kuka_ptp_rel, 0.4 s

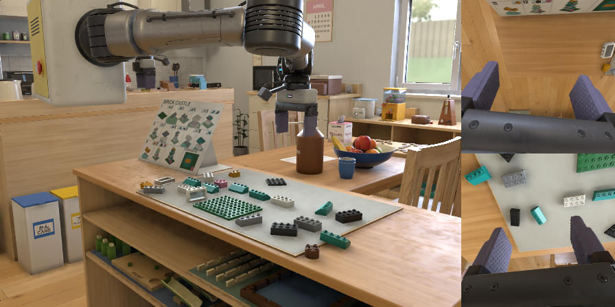R joints 94 64 -104 113 -92 80 -143, 464 -335 250, 0 0 -100, -22 98 0, 78. L joints -28 86 36 113 90 -98 21, 373 525 334, 0 0 -100, 0 -100 0, 94. Torso joints 579. Base. Camera -235 -1213 413, 49 85 -20, 87 -50 -1

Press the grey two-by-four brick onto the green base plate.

R: PTP_REL {A1 -8.56, A2 2.51, A3 -2.53, A4 -5.66, A5 -5.61, A6 -9.10, A7 -8.25}
L: PTP_REL {A1 0.00, A2 0.06, A3 -0.02, A4 -0.04, A5 0.03, A6 0.05, A7 -0.01}
